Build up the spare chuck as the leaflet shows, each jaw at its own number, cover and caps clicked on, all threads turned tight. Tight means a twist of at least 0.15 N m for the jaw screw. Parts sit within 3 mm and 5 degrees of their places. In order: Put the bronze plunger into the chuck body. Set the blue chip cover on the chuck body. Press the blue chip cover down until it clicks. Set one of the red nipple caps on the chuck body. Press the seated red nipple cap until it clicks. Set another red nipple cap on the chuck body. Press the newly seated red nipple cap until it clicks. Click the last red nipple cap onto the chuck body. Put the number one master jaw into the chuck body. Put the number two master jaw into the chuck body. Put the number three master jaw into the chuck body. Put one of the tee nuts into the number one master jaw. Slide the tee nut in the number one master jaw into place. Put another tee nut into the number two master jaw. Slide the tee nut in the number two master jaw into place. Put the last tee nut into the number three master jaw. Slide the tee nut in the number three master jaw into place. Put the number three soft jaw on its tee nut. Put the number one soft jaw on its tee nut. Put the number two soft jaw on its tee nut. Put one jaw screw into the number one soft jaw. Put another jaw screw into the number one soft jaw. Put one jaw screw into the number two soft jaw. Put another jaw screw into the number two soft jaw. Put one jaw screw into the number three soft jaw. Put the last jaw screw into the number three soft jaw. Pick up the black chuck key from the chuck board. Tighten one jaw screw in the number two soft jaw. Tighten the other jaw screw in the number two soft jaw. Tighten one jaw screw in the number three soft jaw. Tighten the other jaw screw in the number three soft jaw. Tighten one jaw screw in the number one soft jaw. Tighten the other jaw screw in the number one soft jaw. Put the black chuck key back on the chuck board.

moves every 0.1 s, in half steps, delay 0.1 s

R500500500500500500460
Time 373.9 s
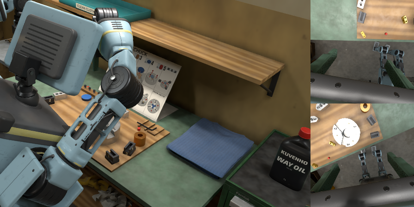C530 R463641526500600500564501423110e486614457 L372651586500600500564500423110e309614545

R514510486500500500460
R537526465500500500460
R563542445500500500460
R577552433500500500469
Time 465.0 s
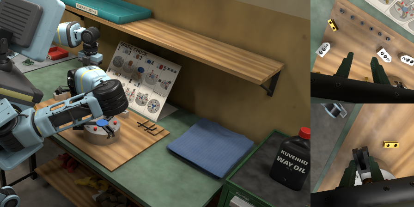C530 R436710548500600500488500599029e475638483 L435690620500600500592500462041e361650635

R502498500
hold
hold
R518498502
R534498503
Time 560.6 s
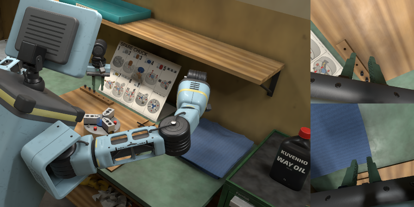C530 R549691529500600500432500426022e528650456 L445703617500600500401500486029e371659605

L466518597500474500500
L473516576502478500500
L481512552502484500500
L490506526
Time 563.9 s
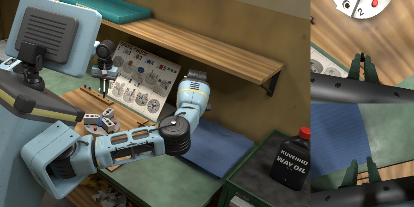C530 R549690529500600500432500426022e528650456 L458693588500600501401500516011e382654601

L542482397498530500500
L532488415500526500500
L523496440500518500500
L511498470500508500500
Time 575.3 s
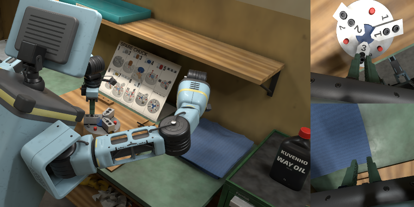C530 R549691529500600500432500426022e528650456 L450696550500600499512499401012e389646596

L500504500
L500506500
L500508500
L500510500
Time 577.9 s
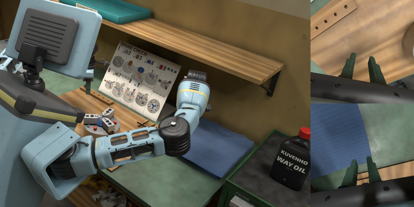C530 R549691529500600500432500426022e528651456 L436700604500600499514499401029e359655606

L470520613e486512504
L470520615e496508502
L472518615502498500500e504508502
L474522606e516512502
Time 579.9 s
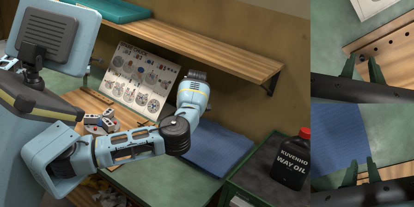C530 R549691529500600500432500426022e528650456 L424718649500600500517500401027e359665608

hold
hold
hold
L500468500
L502438496e504466498
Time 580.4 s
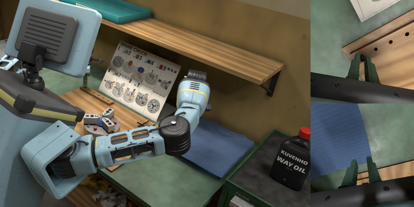C530 R549691529500600500432500426022e528650456 L424718649500600500517500401012e359665608

L507428472
L511440442500502500500
L516458414
L520476396
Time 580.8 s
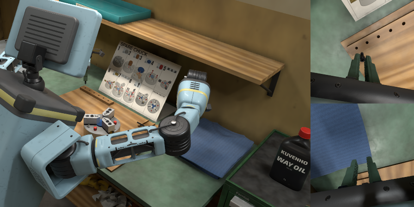C530 R549691529500600500432500426022e528650456 L425705642500600500516500401012e357659607

L524482388e492486498
L524482386498502502500e502480496
L524482384
L524482384498502500500
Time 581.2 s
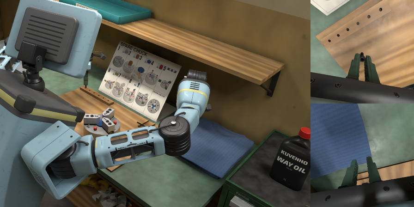C530 R549691529500600500432500426022e528651456 L430700619500600501516501401012e355655607

L524482386
L524484386
L524484386
L524484386498502500500e550472487
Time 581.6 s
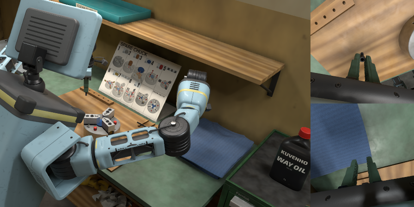C530 R549690529500600500432500426022e528651456 L435696594500600501515501401012e360653606

L524482386
L524482386500502500500
L524486386
L522484394498502500500
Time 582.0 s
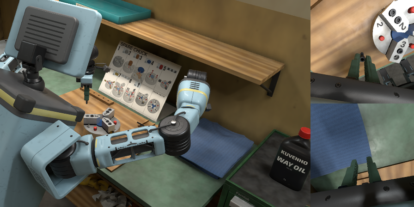C530 R549691529500600500432500426022e528650456 L441692569500600501514501401012e372647602

L516490414e552476473
L511496440
L505498470
L502500492
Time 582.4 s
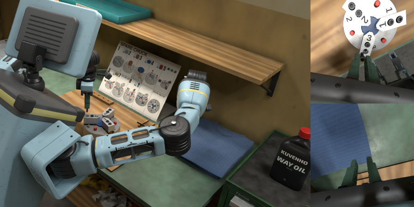C530 R549690529500600500432500426022e528650456 L445690550500600500513500401012e384642597

hold
hold
L500500500502500496500
L502502500504500480500
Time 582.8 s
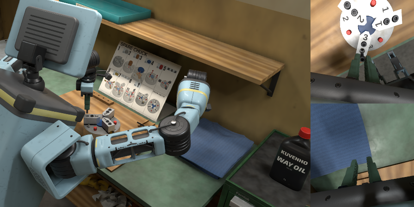C530 R549691529500600500432500426022e528650456 L445690549500600500513500401012e385642596

L502502502503500462500
L500502502503500454500
L500502500503500456500
L502506500502500474500
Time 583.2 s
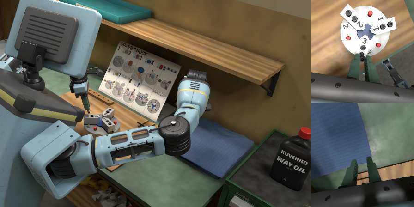C530 R549690529500600500432500426022e528650456 L445691549527596503513500401012e376643600

L502508500502500492500
L502510500
L500510500500500500500
L498512500
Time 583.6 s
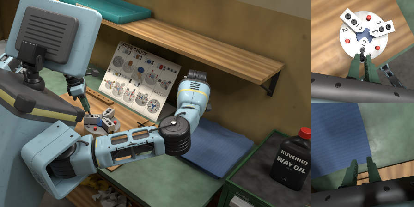C530 R550691529500600500432500426022e528650456 L446693549535594504513500401012e373645602

L498512500
L500510500
L500500500
hold
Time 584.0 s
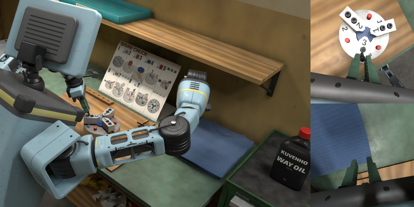C530 R549690529500600500432500426022e528650456 L445694549535594504513500401012e373646602

hold
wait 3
L500498500
L500492500
L500482500
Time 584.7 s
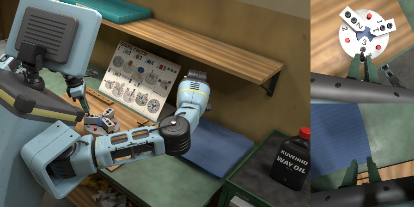C530 R549691529500600500432500426022e528650456 L445694549535594504513500401012e373646602

L500476500
L500484500
hold
hold
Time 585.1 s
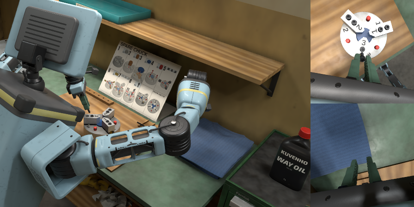C530 R549690529500600500432500426022e528650456 L445690549535594504513500401012e372644602

L506502502498500524500
L512502502495500546500
L514502500495500548500
L510502500497502538500
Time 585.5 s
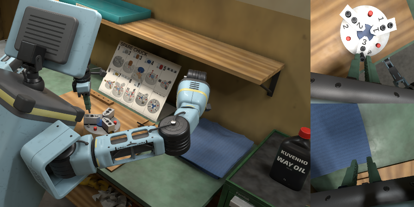C530 R549690529500600500432500426022e528650456 L447690549514599501513500401012e379643599

L502502500498502522500
hold
hold
hold
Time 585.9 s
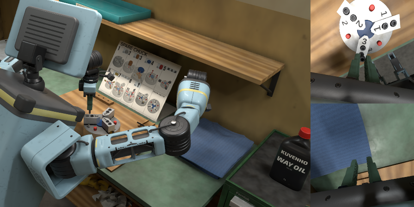C530 R549690529500600500432500426022e528650456 L447691549500600500512500401012e387643596

hold
L496502500
L492504500
L490504500
L490504500
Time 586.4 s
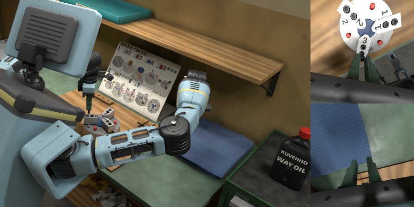C530 R549690529500600500432500426022e528650456 L446691549500600500512500401012e386643596

L490504500
L494508500
L498510500
L500510500
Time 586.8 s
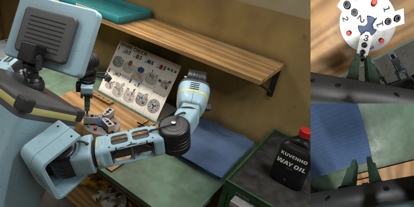C530 R549690529500600500432500426022e528650456 L445693549500600500512500401012e385644597

L500510500
L500512500
L500512500
L500508500
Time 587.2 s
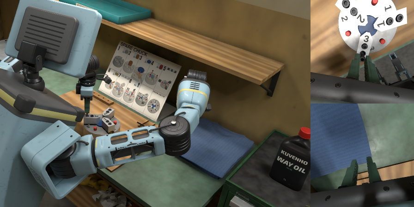C530 R549691529500600500432500426022e528650456 L445695549500600500512500401012e385645597

hold
L500502500
L500502500
L500504500
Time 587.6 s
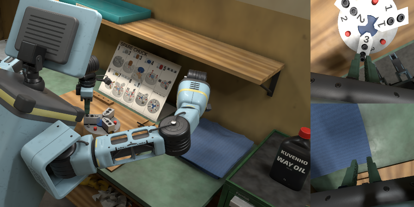C530 R549690529500600500432500426022e528650456 L445696549500600500512500401012e385646598

hold
L500504500
L500504500
L500508500
